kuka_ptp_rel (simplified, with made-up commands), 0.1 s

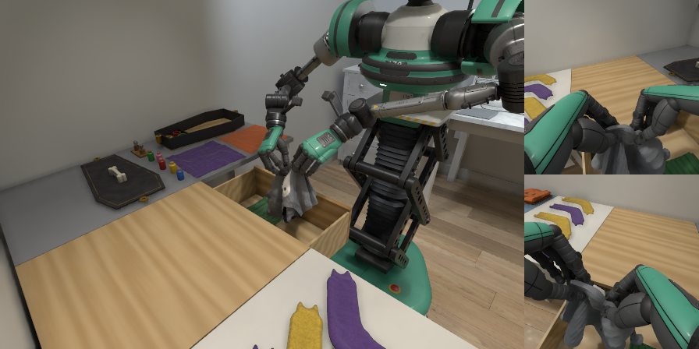R joints 16 48 -29 116 47 -57 50, 456 -132 885, -9 50 -86, 99 0 -10, 0, tips 17 37 125, 23 51 126, 4 50 125, -12 47 121, -28 49 109. L joints 87 28 -111 113 16 -53 129, 456 -85 922, 11 -53 -84, -99 -1 -12, 3, tips 15 -36 126, 21 -53 126, 4 -53 126, -12 -47 122, -27 -48 110. Torso joints 304. Base. Camera 1037 405 1330, -58 -64 -50, -72 69 -5

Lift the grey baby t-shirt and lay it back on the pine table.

R: SET_thumb({thumb_x -1.0, thumb_y -18.0, thumb_z 5.0})
R: SET_index({index_x 2.0, index_y 16.0, index_z 4.0})
R: SET_middle({middle_x -1.0, middle_y 13.0, middle_z 2.0})
R: SET_ring({ring_x 0.0, ring_y 11.0, ring_z 1.0})
R: SET_little({little_x -1.0, little_y 11.0, little_z 1.0})
L: GRIP(0.0)
